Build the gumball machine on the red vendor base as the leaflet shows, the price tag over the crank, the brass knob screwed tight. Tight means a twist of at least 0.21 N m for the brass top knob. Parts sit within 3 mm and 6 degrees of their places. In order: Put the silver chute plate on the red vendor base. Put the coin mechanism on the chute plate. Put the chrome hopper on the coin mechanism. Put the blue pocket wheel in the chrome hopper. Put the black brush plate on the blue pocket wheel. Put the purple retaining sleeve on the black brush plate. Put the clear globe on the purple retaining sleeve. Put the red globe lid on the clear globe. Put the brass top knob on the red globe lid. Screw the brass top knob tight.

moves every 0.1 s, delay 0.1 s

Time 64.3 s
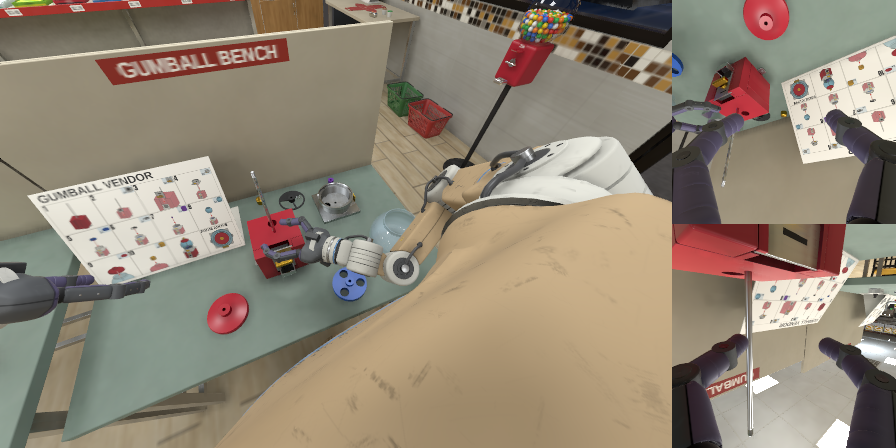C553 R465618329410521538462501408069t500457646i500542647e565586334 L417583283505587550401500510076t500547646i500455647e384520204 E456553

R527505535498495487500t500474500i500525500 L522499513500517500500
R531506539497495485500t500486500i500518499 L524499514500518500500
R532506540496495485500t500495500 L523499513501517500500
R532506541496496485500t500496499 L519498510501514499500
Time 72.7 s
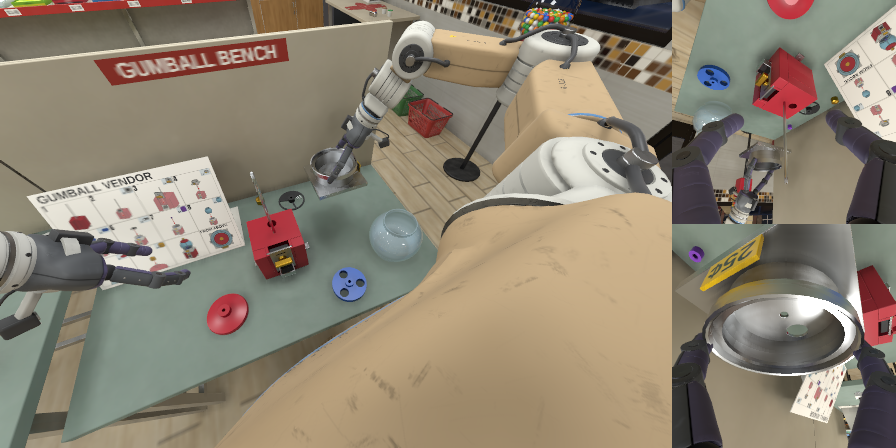C554 R501602380452587506486500401126t500428647i500570647e581534347 L431583292523587544411500546076t500547646i500455647e387522214 E456553

hold
B500501499
B502507491
B507518477
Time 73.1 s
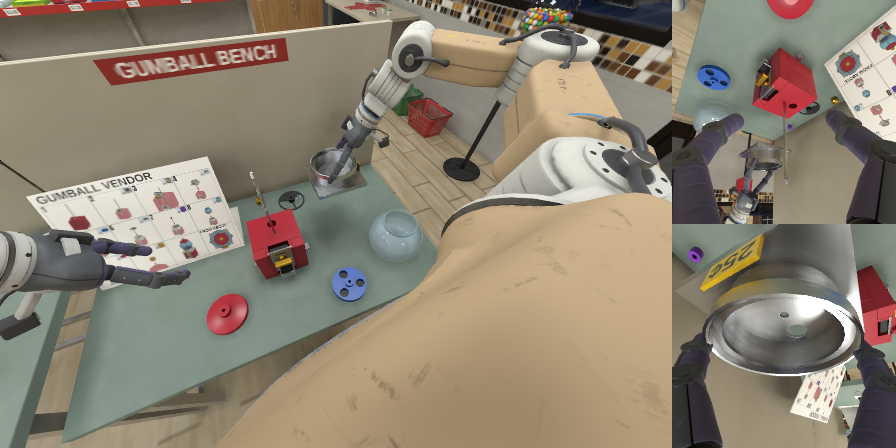C554 R501602379452587506487499401126t500427647i500570647e581534347 L431583291523587544411500546076t500547646i500455647e387522213 E456553

B512530461
B516540447
B519547438
B521551432
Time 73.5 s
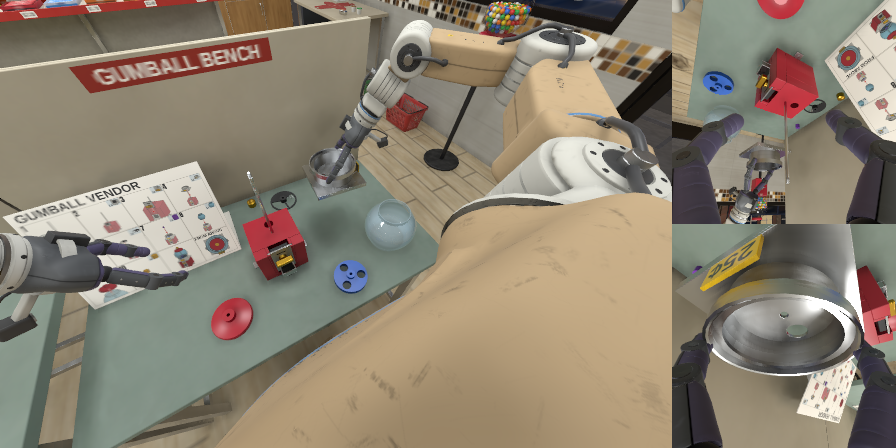C554 R500602379452588506487500401126t500427647i500570647e579534350 L430584291523587544411500546076t500547646i500455647e389522211 E456553

R502498499 B521551432
B520548436
B517541446
B513532459
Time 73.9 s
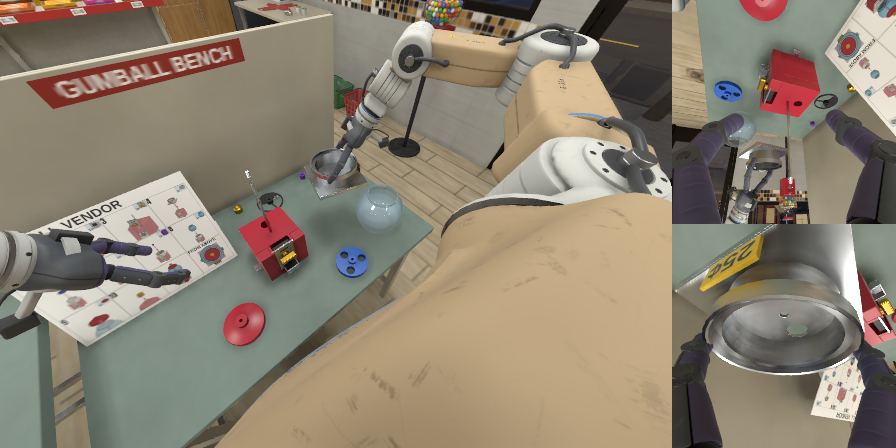C553 R501602380452588506487500401126t500427647i500570647e581534350 L431584292523587544411500546076t500547646i500455647e390522213 E456553

B508521473
hold
hold
hold
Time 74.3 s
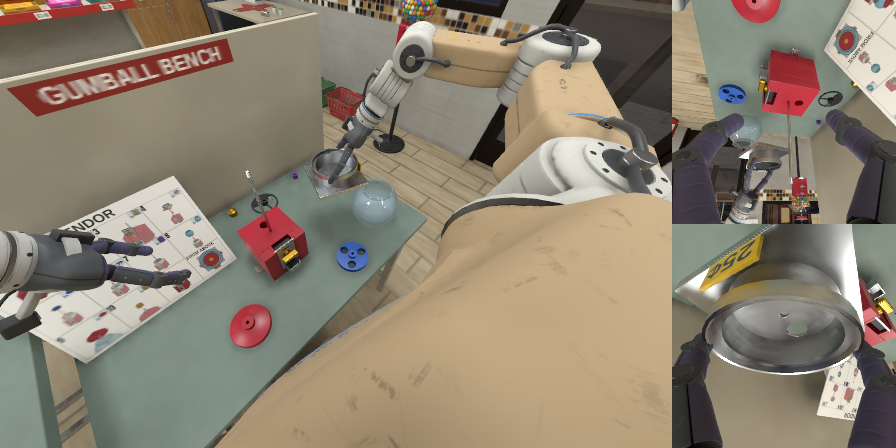C554 R501602380452588506487500401126t500428647i500570647e582535347 L431584292523587544411500546076t500547646i500455647e388522214 E456553

hold
hold
hold
hold
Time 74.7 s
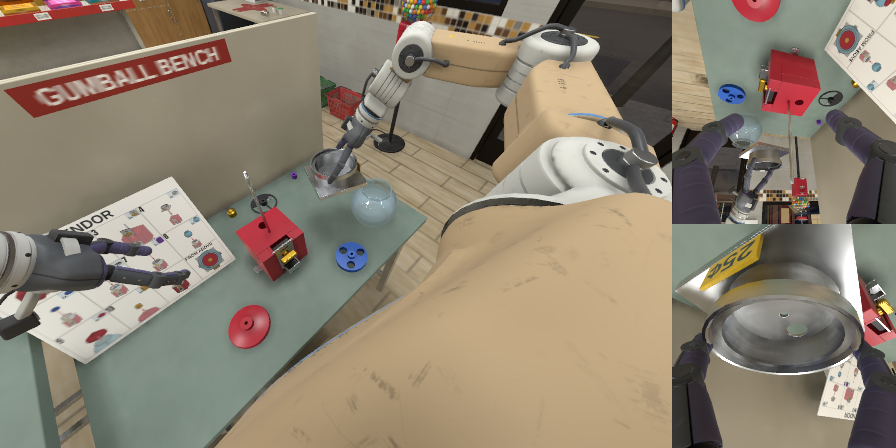C554 R501602379452588506487499401126t500427647i500570647e581534347 L431583291523587544411500546076t500547646i500455647e387522213 E456553

hold
R501486498500504500500
R499473497501507500500
R497461495501511500500
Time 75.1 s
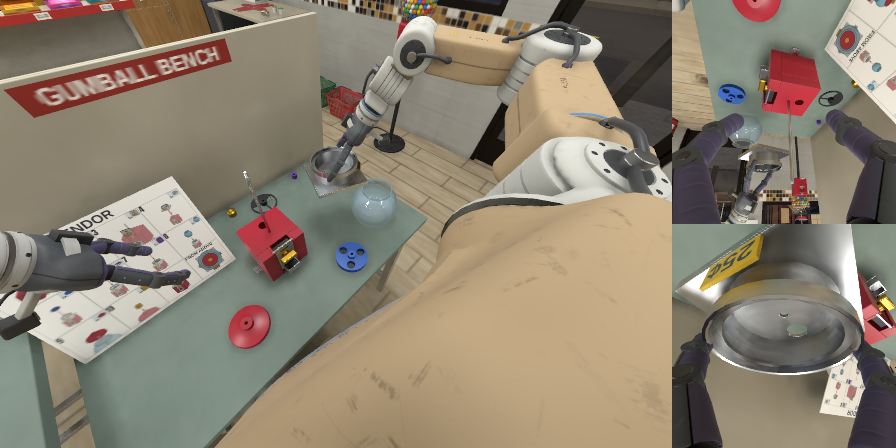C554 R501599379452587508483499401126t500427647i500570647e581534347 L431583291523587544411500546076t500547646i500455647e387522213 E456553

R496454493500514500500
R493449491500515500500
R490448488501516500500e484474503
R486449485501516500500t500527505i500463504e480464501
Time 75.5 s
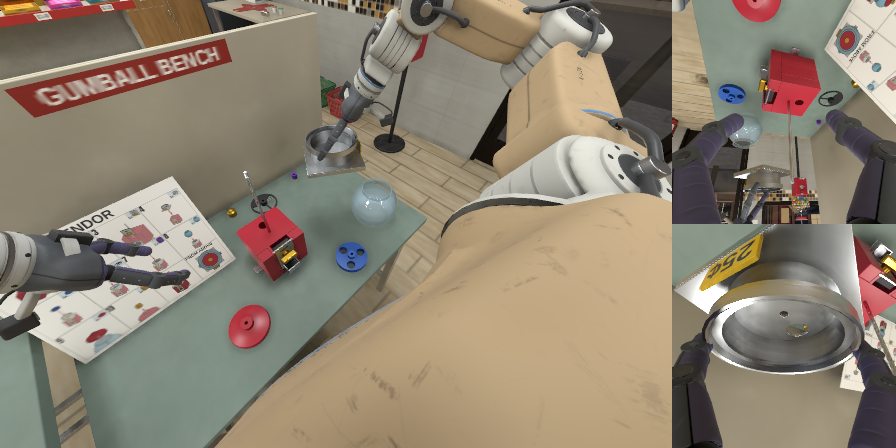C554 R499580377454587518463500407126t500427647i500570647e580529347 L431583291523587544411500546076t500547646i500455647e387522214 E456553

R483451483500516500500e476457498
R480452479500516500500e471453495
R477456476501516500500e468451490
R473461472501516500500e463448483
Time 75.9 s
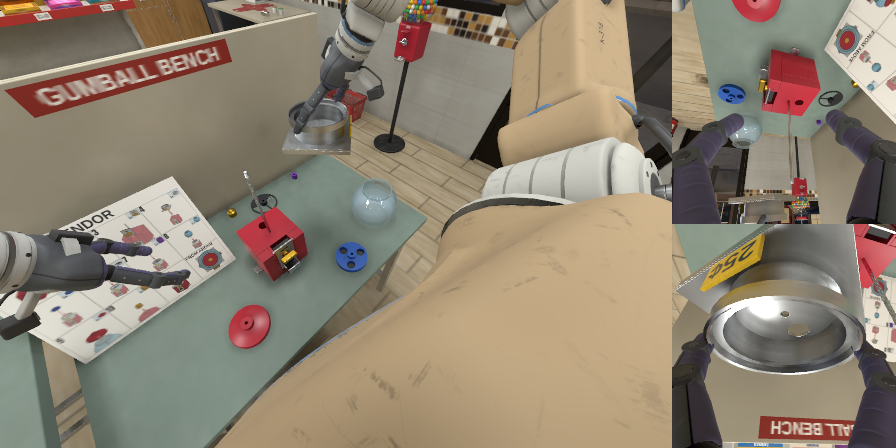C554 R491561370460587529442501419126t500429647i500571647e572512346 L431584292523587544411500546076t500547646i500455647e387522214 E456553

R470465470500517500500e459447476
R466471467500517500500e455449469
R464478465501516500500e452454463
R463487465501516500500e449463461
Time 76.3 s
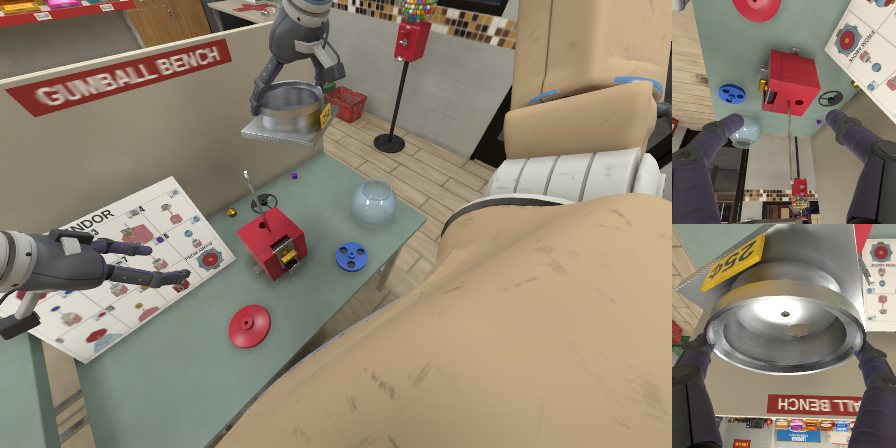C554 R478548358469587539423501436126t500429647i500571647e555490336 L431583292523587544411500546076t500547646i500455647e387522214 E456553

R461495465500516501500e445475462
R461507467500516501500e443487464
R464517471501516501500e443499470
R471526479501515501500e448510480
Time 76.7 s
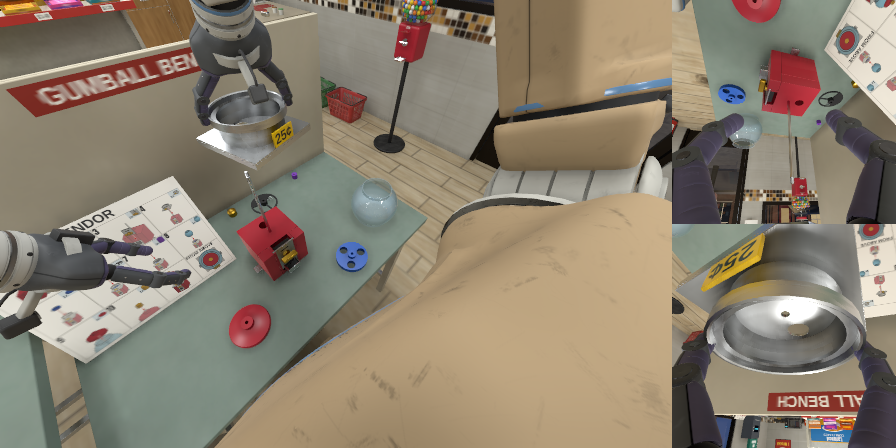C554 R462549345479586546410502457126t500429647i500571647e533478320 L431584292523587544411500546076t500547646i500455647e388522214 E456553

R480530488501512501500e459516490
R490527496500510501500e471516497
R497519500500507501500e482512501
R501509500e491507502
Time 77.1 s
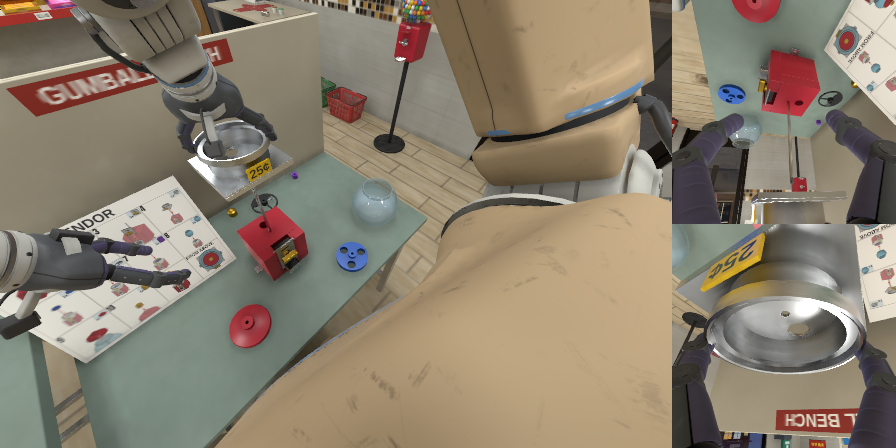C554 R454561341487586550403501474126t500429647i500571646e515483313 L431583292523587544411500546076t500547646i500455647e388522214 E456553

R502501499e497503501
R502498499e499501501
hold
Ri500460505
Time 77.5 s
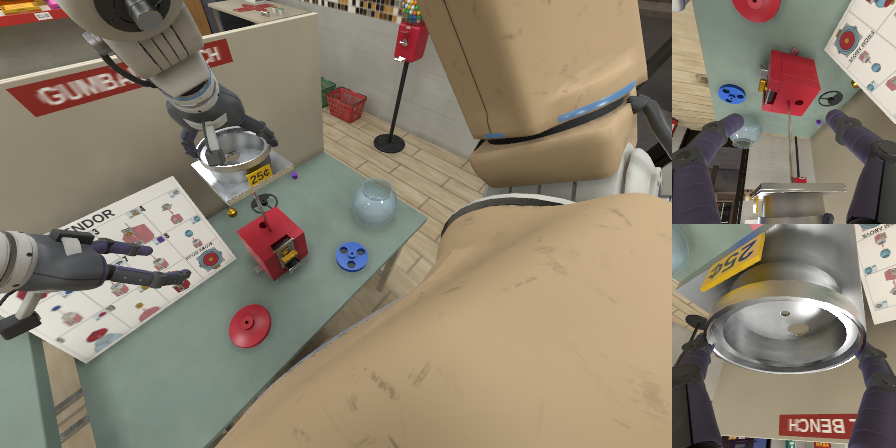C554 R454563341488586550403501475126t500429647i500571646e513485314 L431583292523587544411500546076t500547646i500455647e388522214 E456553

R502503500501501501500
R502508500502501501500
R502509500
R501507499
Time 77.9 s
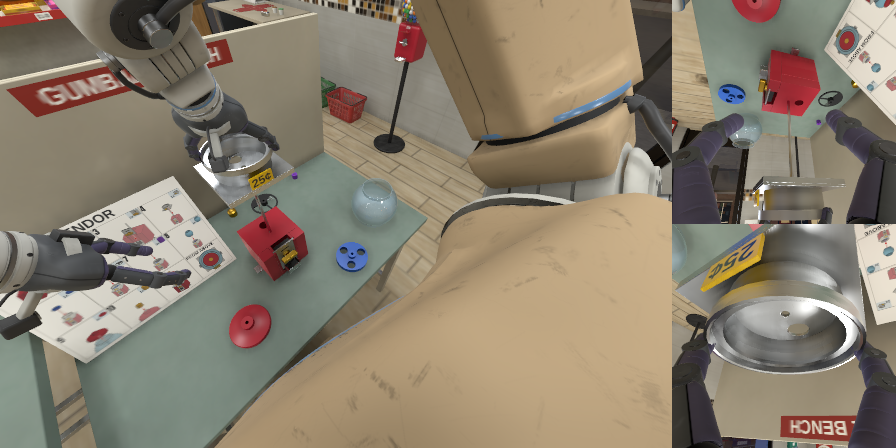C554 R454566342487585552403500476126t500429647i500571647e512485314 L431584292523587544411500546076t500547646i500455647e388522214 E456553

R501505499
R502504499
R502502499
hold
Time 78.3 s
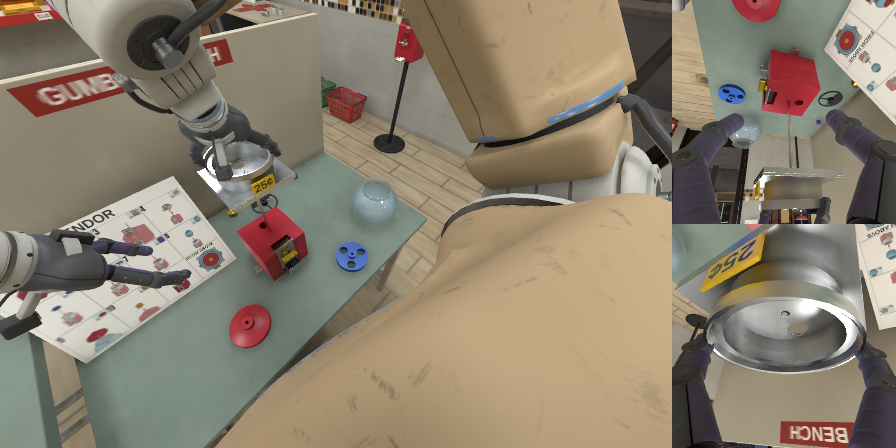C554 R454569342487585552403501476126t500429647i500571647e511487316 L431584292523587544411500546076t500547646i500455647e388522214 E456553

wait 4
R502497499
hold
R502498499
R502498499
hold
R501499499
